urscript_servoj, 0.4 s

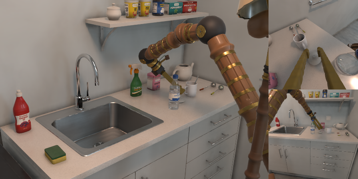R joints -34 39 81 -43 82 124, 889 333 256, 18 -69 -70, -97 -26 0, 42. Camera -914 541 924, 93 4 -35, 5 -100 1
servoj([-0.5973, 0.6805, 1.4052, -0.7437, 1.4265, 2.1655])
rq_move(179)

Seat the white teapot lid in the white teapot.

servoj([-0.5969, 0.6947, 1.4158, -0.7460, 1.4086, 2.1825])
rq_move(190)
